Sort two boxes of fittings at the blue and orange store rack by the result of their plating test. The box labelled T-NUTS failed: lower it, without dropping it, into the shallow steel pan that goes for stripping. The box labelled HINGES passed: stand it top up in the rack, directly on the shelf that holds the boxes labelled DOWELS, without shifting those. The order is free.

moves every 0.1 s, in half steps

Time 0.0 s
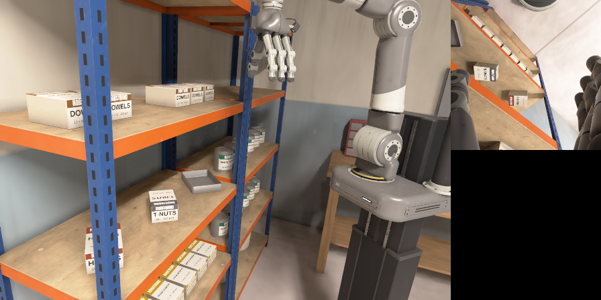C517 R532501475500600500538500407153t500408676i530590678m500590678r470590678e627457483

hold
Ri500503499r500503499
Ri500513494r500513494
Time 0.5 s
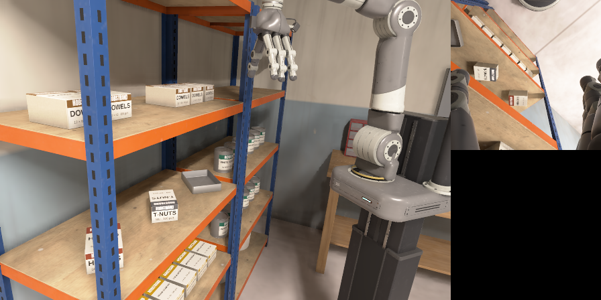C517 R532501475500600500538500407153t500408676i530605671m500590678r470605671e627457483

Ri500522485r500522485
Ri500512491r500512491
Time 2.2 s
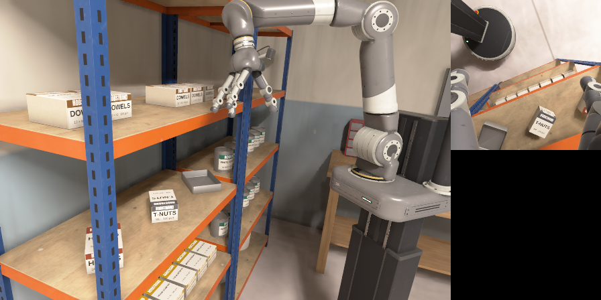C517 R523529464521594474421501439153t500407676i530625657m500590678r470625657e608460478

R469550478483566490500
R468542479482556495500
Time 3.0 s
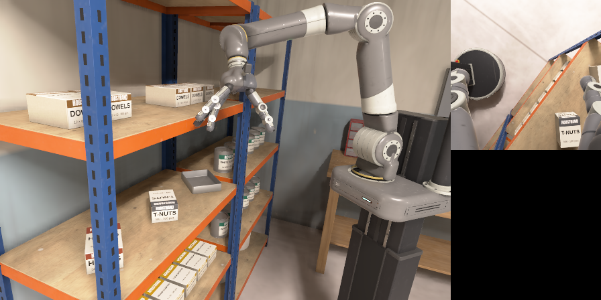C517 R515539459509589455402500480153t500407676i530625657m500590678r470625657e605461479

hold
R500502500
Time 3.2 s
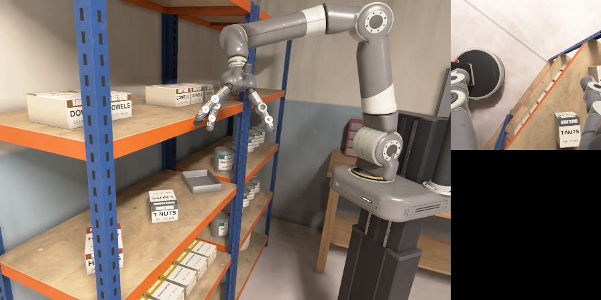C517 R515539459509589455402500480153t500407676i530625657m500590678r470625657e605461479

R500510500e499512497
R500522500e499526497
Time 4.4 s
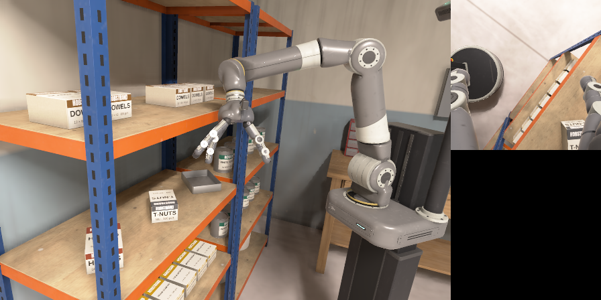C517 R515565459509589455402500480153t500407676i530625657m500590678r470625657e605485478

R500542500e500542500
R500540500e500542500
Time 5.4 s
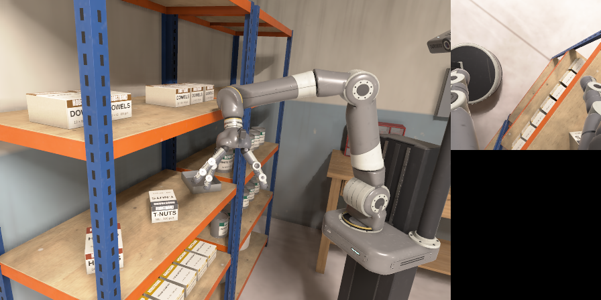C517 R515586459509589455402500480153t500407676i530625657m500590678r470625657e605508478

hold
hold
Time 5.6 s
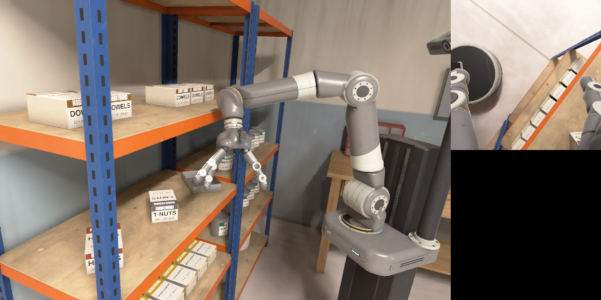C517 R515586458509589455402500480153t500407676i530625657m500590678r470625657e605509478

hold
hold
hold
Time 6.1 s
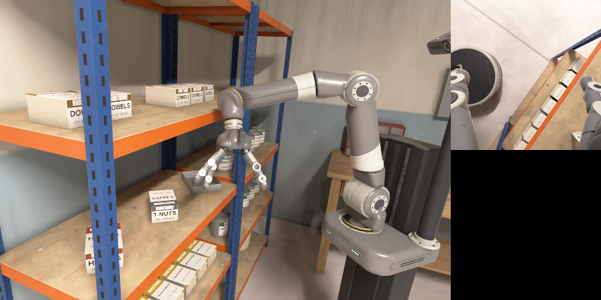C517 R515587460508587452401500485153t500407676i530625657m500590678r470625657e605509479

R488518516486526497500
R473522507484534500500
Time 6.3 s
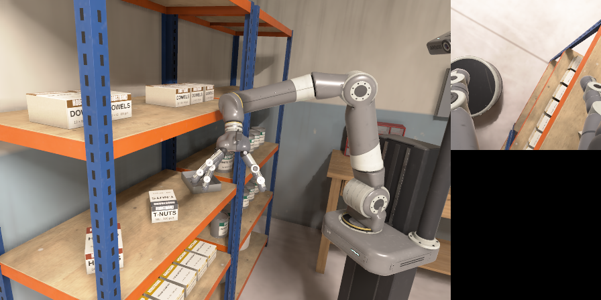C517 R513589461503584446400501495153t500407676i530625657m500590678r470625657e605509479

R455530498483542502500
R437534489483550502500
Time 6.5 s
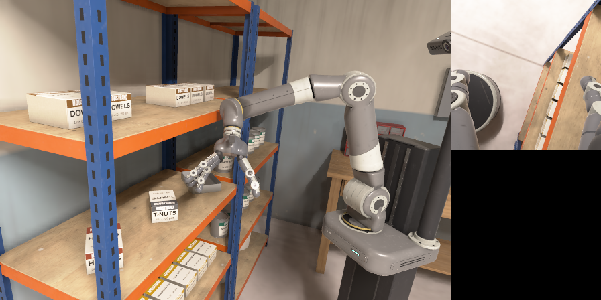C517 R507592460493581441401501512153t500407676i530625657m500590678r470625657e604509480

R422538483484552504500
R411542482484554507500
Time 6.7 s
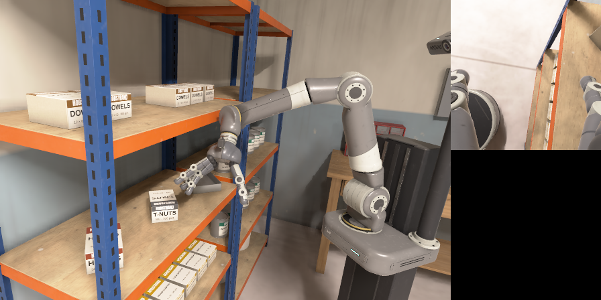C517 R497597458480577439405501532153t500407676i530625657m500590678r470625657e602510479

R406546483486554508500
R401548485485554510500
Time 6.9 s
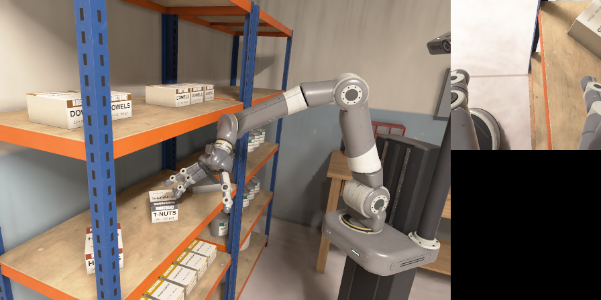C517 R486602457467573440413501550153t500407676i530625657m500590678r470625657e598511477

R397548487487554511500
R393546490489554512500
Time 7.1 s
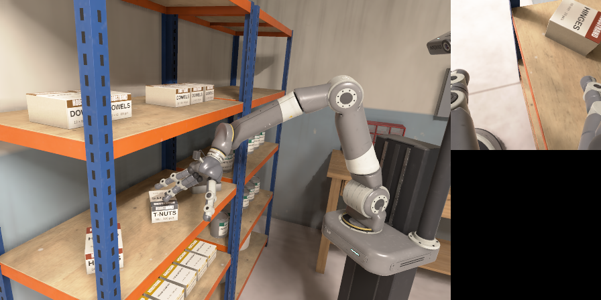C517 R474607456453569445425502566153t500407676i530625657m500590678r470625657e593513475

R390542490492554514500
R390536488493552512500
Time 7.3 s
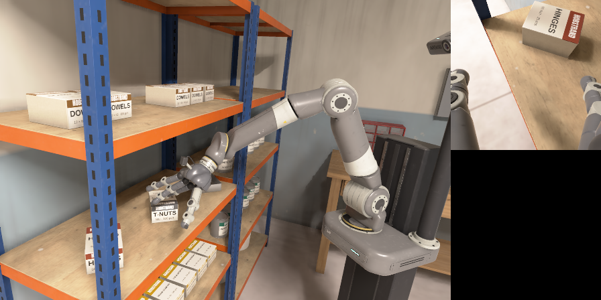C517 R461611455440565453439501579153t500407676i530625657m500590678r470625657e588516471

R386528481496546511500e450538451
R387520472500538509500
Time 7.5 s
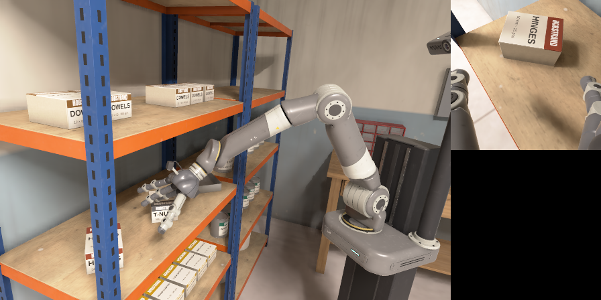C517 R449614453432563462452501588153t500407676i530625657m500590678r470625657e582521466

R392510464500526504500
R401502460501516503500
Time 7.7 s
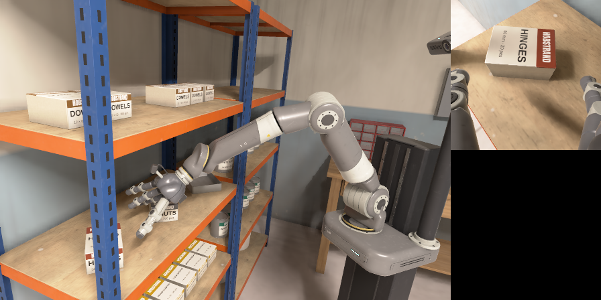C517 R437615450429563468459501591153t500407676i530625657m500590678r470625657e575526461

R415500463
R433498464502504501500
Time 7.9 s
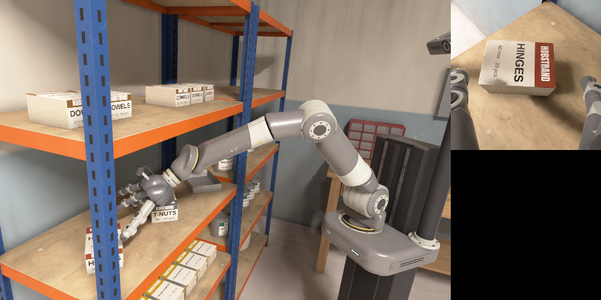C517 R428616446429563470461501592153t500407676i530625657m500590678r470625657e569533457

R451496472
R466496478
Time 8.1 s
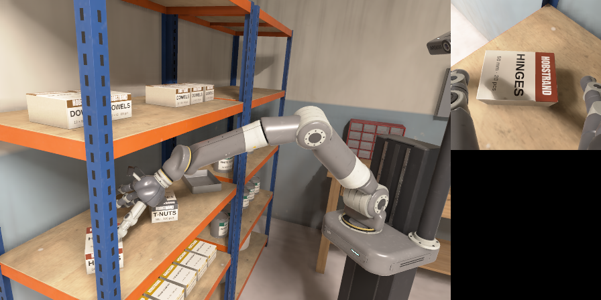C517 R424615443429564470462501593153t500407676i530625657m500590678r470625657e566537454

R484498488
hold
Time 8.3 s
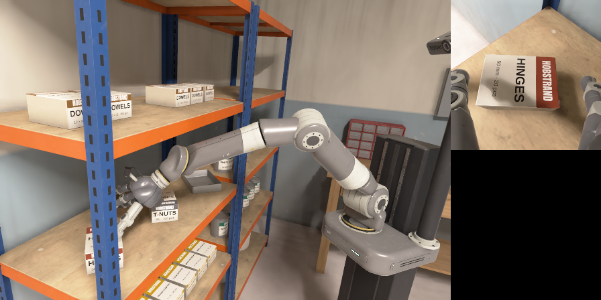C517 R422615443428563470462500593153t500407676i530625657m500590678r470625657e565539454

hold
hold
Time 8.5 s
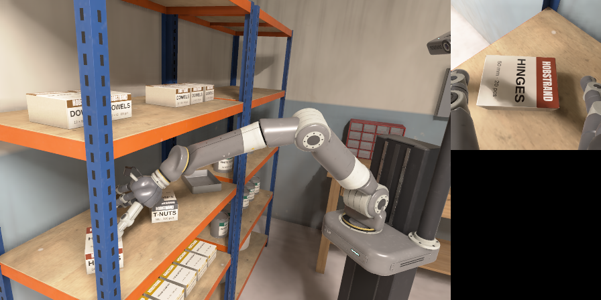C517 R422615442428563470462500593153t500407676i530625657m500590678r470625657e565539454

R494520490500498500500
R490540481
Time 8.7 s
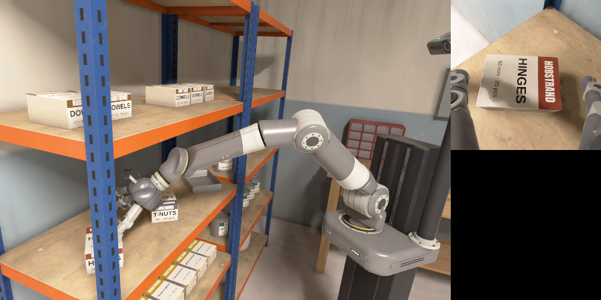C517 R422618441429563470461500592153t500407676i530625657m500590678r470625657e564540454

R490548481
R494544487
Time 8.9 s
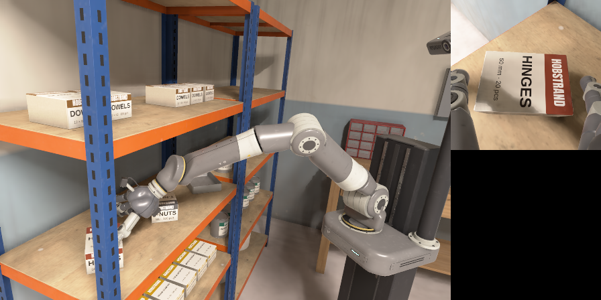C517 R420623439429563470461500592153t500407676i530625657m500590678r470625657e562542453

R496534495
R498524496
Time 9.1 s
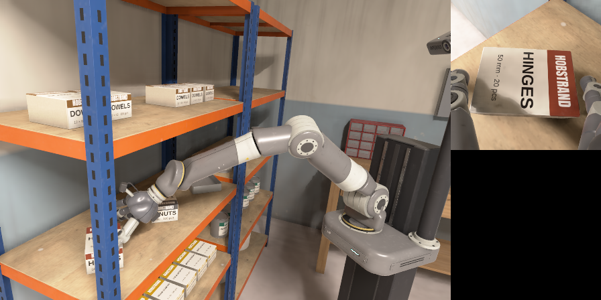C517 R420627439428563470461500592153t500407676i530625657m500590678r470625657e560544453

R498512499502500501500
hold
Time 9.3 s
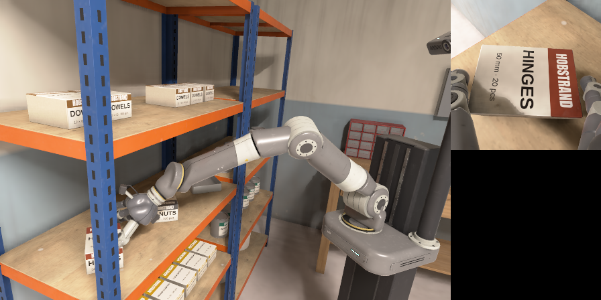C517 R420628439428563470461500592153t500407676i530625657m500590678r470625657e560545453

hold
R501500498t500504500m500496500
R502500497498500499500t500512500m500488500
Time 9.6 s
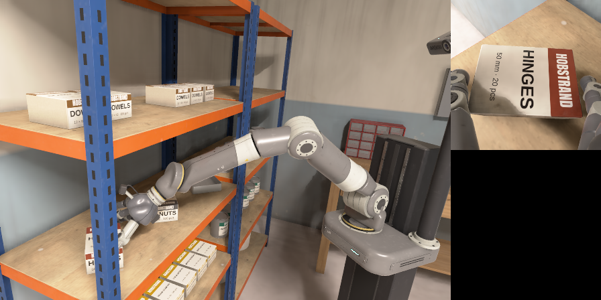C517 R420628438428563470461500592153t500408676i530625657m500589678r470625657e560545453

Rt500512500
Rt500510499m500489499
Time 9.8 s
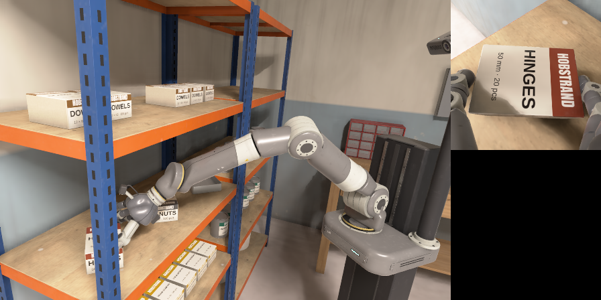C517 R420628438428563470461500592141t500417677i530625657m500581678r470625657e560545453

Rt500508499m500503500
Rt500501501m500498501
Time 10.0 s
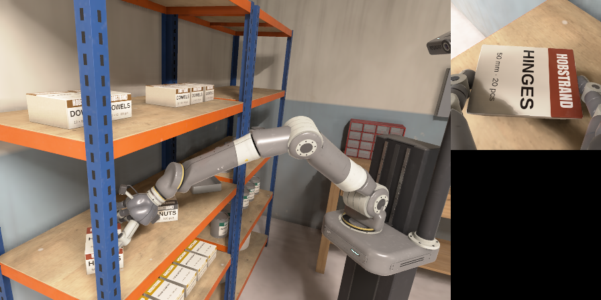C517 R420628438429563470461500592137t500420676i530625657m500580677r470625657e560545453

Rt500507503i500497503m500479504r500496503
Rt500519505i500493506m500458503r500493506
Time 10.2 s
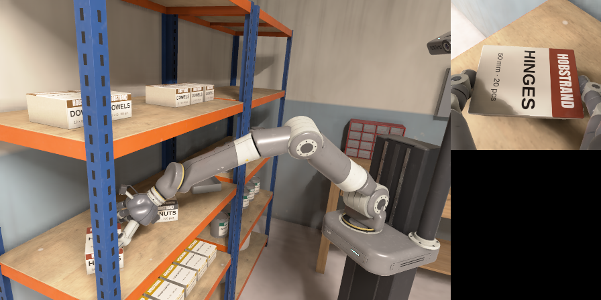C517 R420628438428563470461500592137t500420677i530624657m500580678r470624658e560545453

Rt500530504i500493506m500447500r500493506
Rt500531504i500492506m500450500r500492506
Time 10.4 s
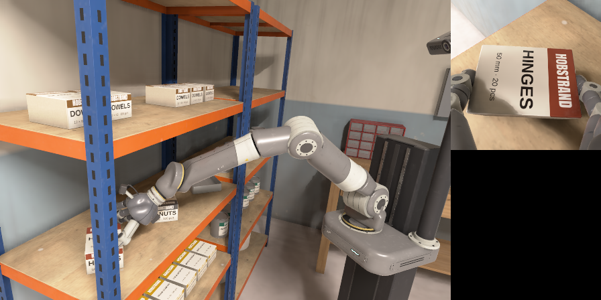C517 R420628438429563470461501592133t500421677i530619662m500577679r470619662e560545453

Rt500532503i500492506m500449499r500492506
Ri500492506r500492506
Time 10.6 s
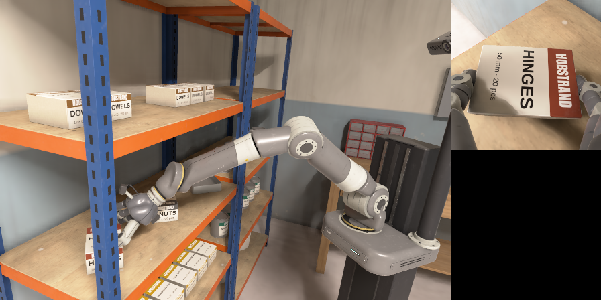C517 R420628438429563470461501592132t500422677i530615665m500577679r470614665e560545453

R501490498i500492505r500492505
R503474499502502501500i500492505m500448499r500492505
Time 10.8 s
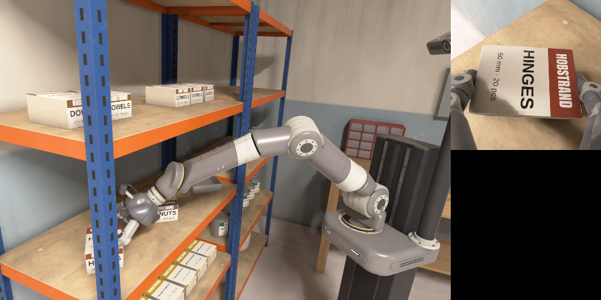C517 R420628438429563470461501592131t500423677i530610668m500577679r470610669e560544453

R513454498501504503500i500492505r500492505
R527444497501508503500i500492505r500492505e539464481
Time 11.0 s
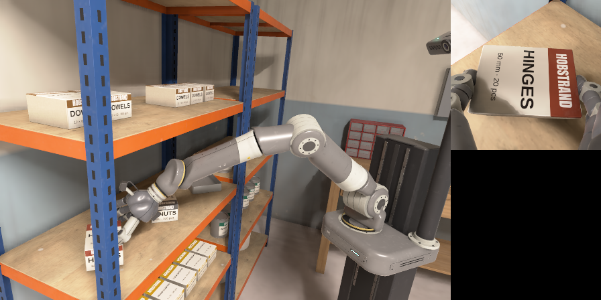C517 R421623438428563471463500593131t500423677i530605671m500577679r470605671e563542452

R544442495500512500500r500493504e553456472
R562448489501516498500
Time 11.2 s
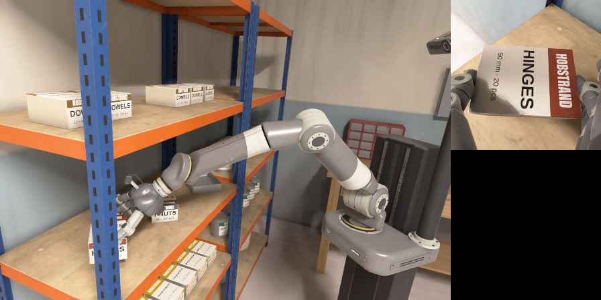C517 R426617437427563474467500594131t500423677i530601674m500577679r470600674e568537449

R573450489502518501500
R577452491502518501500
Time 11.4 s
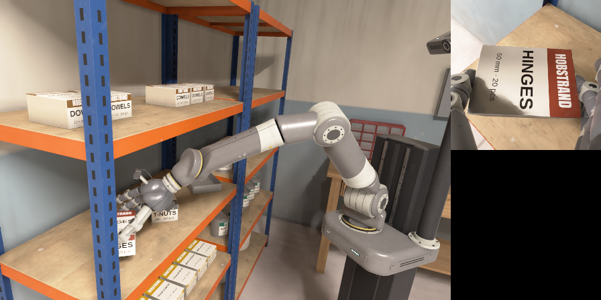C517 R434612436425562479473500596131t500422677i530600675m500576679r470598675e577531447

R577454494501520498500
R573454493501518498500
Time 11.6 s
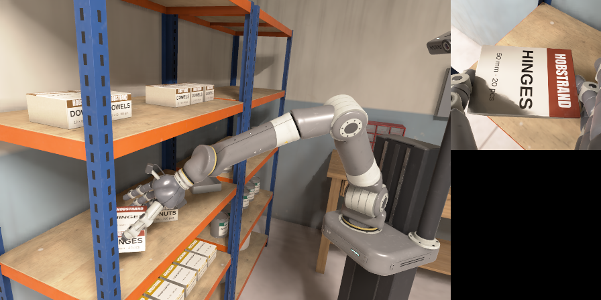C517 R442607435424563485480500598131t500421677i530600675m500576679r470598675e586526443

R567452495500516500500e580474472
R565450498500516500500e577476477
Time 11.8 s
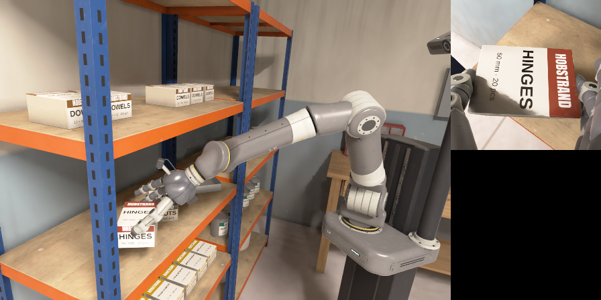C517 R450602434423563489486500599131t500422678i530600675m500576679r470598675e595523441

R565446503503516499500e578482476
R564442502503516499500e579488474
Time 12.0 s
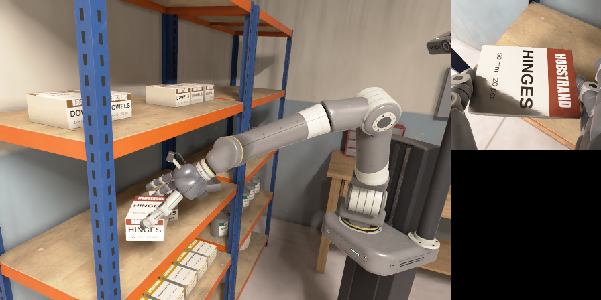C517 R457596434422563493492500600131t500422677i530600675m500576679r470598675e604520439

R563442503500516500500e576496467
R558440508500514500500
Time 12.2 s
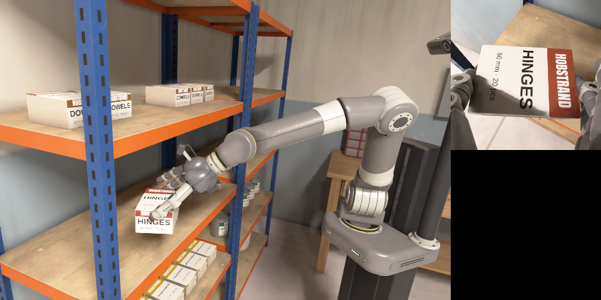C517 R464590435422563498498501600131t500422677i530600675m500576679r470598675e613519436

R557436509503514499500
R560426511503514499500
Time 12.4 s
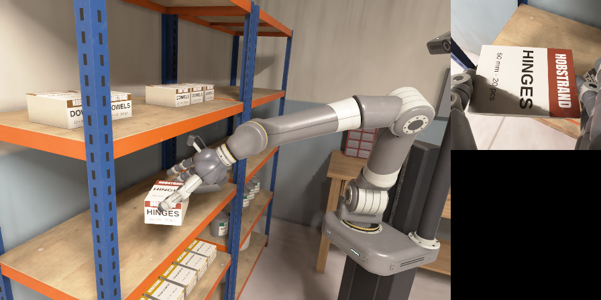C517 R470584436422563502503500600131t500422677i530600675m500576679r470598675e621519432

R565416512502516501500
R565410519502516501500
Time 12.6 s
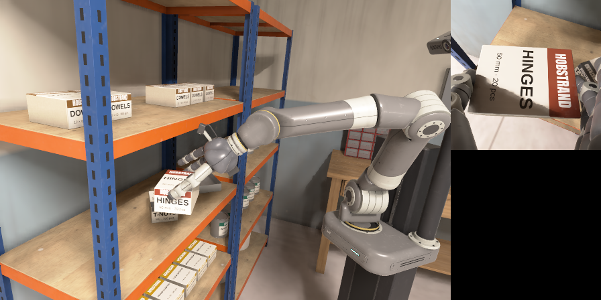C517 R478575437422563506508500600131t500422677i530600675m500576679r470598675e630521429

R560406520502516501500
R554404522501516498500
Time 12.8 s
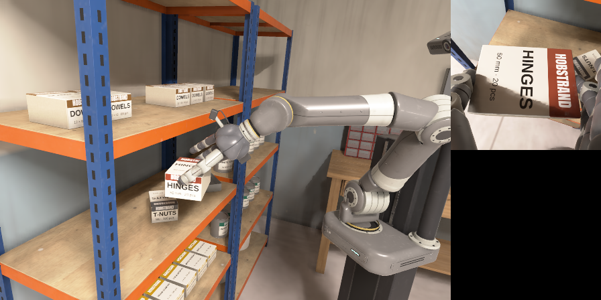C517 R485565439423563510514501599131t500422677i530600675m500576679r470598675e637523426

R550402522501516498500
R545400526502516501500
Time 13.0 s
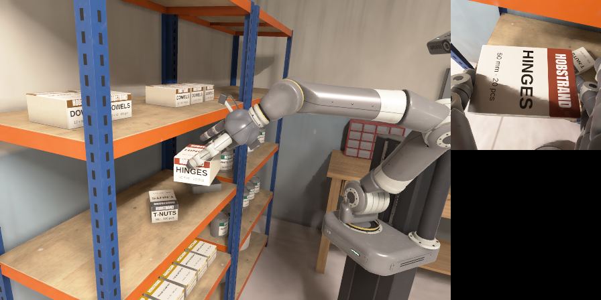C517 R490555442424563515519501598131t500422677i530600675m500576679r470598675e641524424

R539396529502516501500
R530394533503514499500e494498503
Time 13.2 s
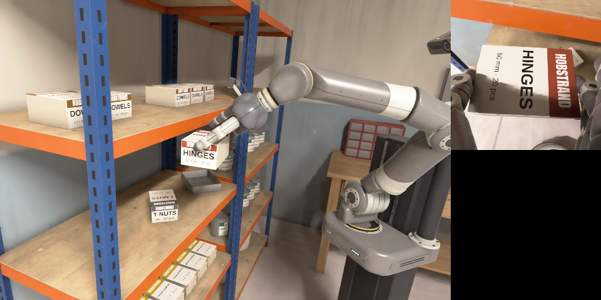C517 R495544445425563519525501597131t500422677i530600675m500576679r470598675e642525423

R517396539503514499500e480490511
R501398547502514501500e461484517
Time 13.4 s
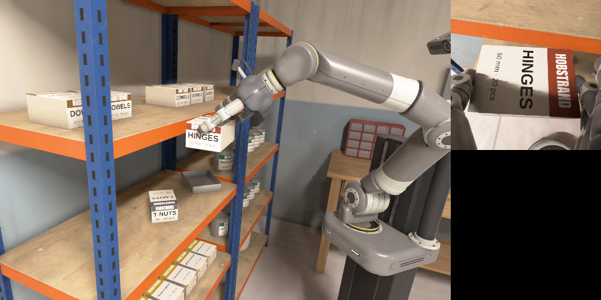C517 R497533449426563523530500595131t500422677i530600675m500576679r470598675e640524425

R486402552500514500500
R465414561500512500500
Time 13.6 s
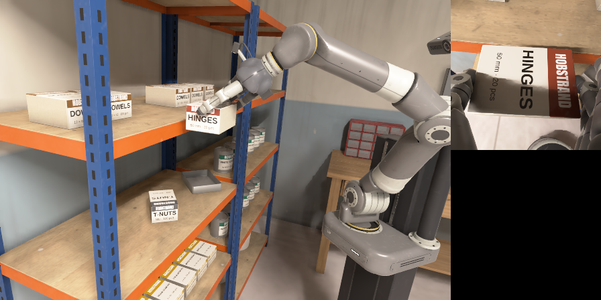C517 R496522454427563527535500594131t500422677i530600675m500576679r470598675e634522427

R448430567502508501500
R433454570502504501500e421476549
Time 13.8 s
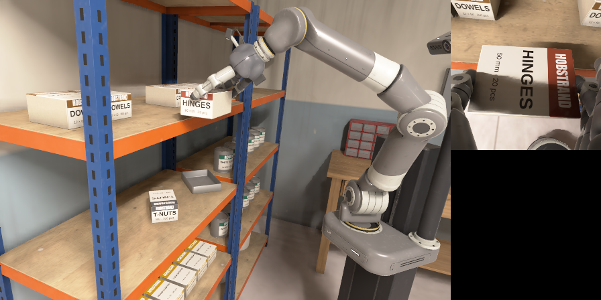C517 R490515462429563530538500592131t500422677i530600675m500576679r470598675e625519432

R424474569e428474562
R422492564e434484555
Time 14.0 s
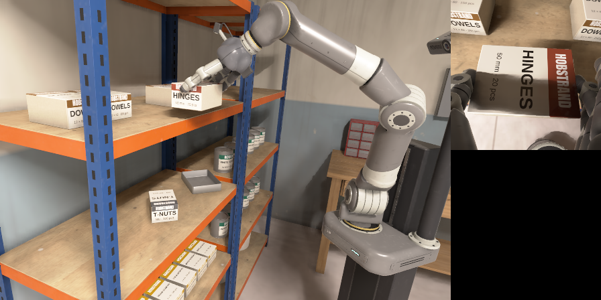C517 R482512470429564531539499592131t500422677i530600675m500576679r470598675e616517439

R425506554e441494542
R433516540e448502530
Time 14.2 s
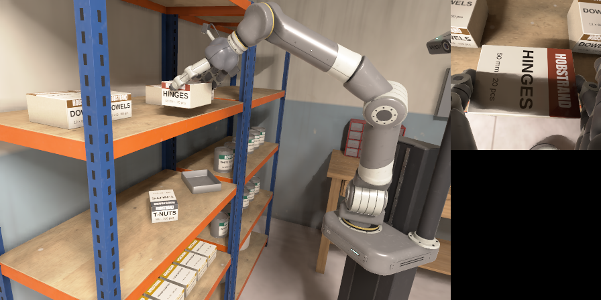C517 R473513476429564531539499592131t500422677i530600675m500576679r470598675e608516444

R440520533t500530502r500499500e452508519
R448522526501498503500e460510509
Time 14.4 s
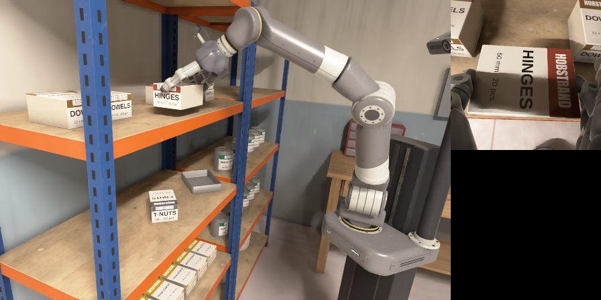C517 R467515480429564531539499592131t500422677i530600675m500576679r470598675e602517446

R458524517e470510504
R478526506r500497501e493506496
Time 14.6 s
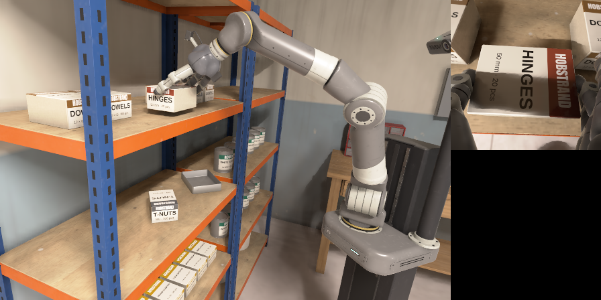C517 R462518483429564530539499592131t500422677i530600675m500576679r470597675e598518447

R496528500e510500490
R502520497499498502500e514498492
